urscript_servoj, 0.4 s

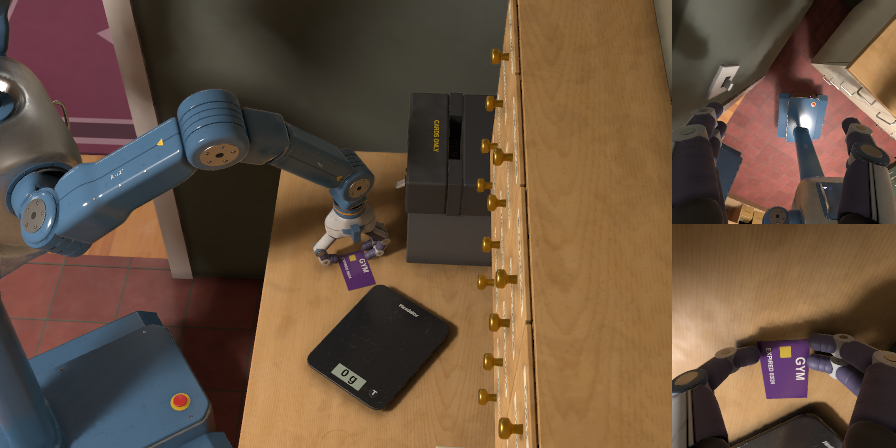R joints 132 20 91 -20 -40 14, 568 -343 880, 0 0 -100, 97 -25 0, 46, tips 0 -33 130, 12 31 130, -12 31 130. L joints 161 0 73 0 -88 90, 546 225 1237, 0 0 -100, 0 -100 0, 126, tips 0 75 145, 12 -74 147, -12 -74 147. Torso joints 701. Camera -24 -1407 2454, 30 56 -77, 87 -50 -3
servoj([2.3020, 0.3447, 1.5808, -0.3482, -0.7020, 0.2530]) # right
rq_move(161) # right
set_thumb([0.000, -0.033, 0.130]) # right
set_index([0.012, 0.031, 0.130]) # right
set_middle([-0.012, 0.031, 0.130]) # right
servoj([2.8166, -0.0004, 1.2724, 0.0004, -1.5280, 1.5708]) # left
rq_move(0) # left
set_thumb([0.000, 0.075, 0.145]) # left
set_index([0.012, -0.074, 0.147]) # left
set_middle([-0.012, -0.074, 0.147]) # left
set_torso([0.701])

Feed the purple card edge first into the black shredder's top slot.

servoj([2.3266, 0.3455, 1.5948, -0.3548, -0.7113, 0.2594]) # right
rq_move(191) # right
set_thumb([0.000, -0.027, 0.130]) # right
set_index([0.012, 0.025, 0.129]) # right
set_middle([-0.012, 0.025, 0.129]) # right
servoj([2.8189, 0.0005, 1.2743, -0.0002, -1.5278, 1.5705]) # left
